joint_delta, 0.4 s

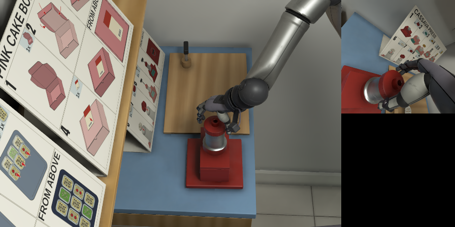R joints 153 10 30 114 105 54 -69, 487 -89 186, 0 0 -100, 78 -62 0, 71, tips 12 -3 104, 20 80 105, 5 81 105, -9 34 54. Torso joints 773. Base. Camera 615 860 1352, -1 -65 -76, -100 7 -4

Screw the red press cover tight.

R512517507482518521461499t500500500i500501500m500500500r500500500 B500500500
